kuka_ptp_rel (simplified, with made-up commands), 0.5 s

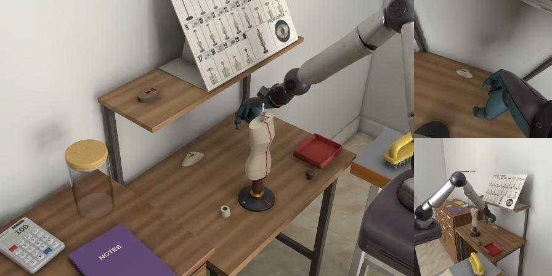R joints 39 50 34 98 -22 4 12, 627 -54 141, 4 31 -95, 99 -14 -1, 35, tips 15 12 124, 15 81 125, 6 43 74, -10 40 66, -22 39 59. Torso joints 664. Base. Camera -146 976 1070, 54 -59 -60, -74 -67 0

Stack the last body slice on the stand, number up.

PTP_REL {A1 -3.34, A2 25.11, A3 15.46, A4 -27.08, A5 -10.93, A6 17.63, A7 -17.62}
SET_torso({t1 0.9})
